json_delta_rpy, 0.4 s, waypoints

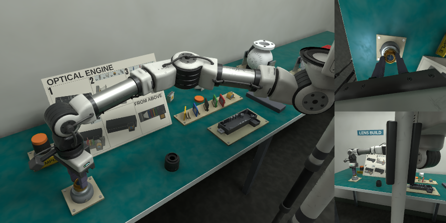R 692 492 72, 0 0 -100, 100 0 0, 29. Base. Camera 259 722 657, 43 -67 -60, -82 -57 5

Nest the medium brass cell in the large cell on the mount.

{"arm": {"grip": 0.36}, "base": {"forward": -0.1, "left": -0.2, "turn_left": 0.0}}
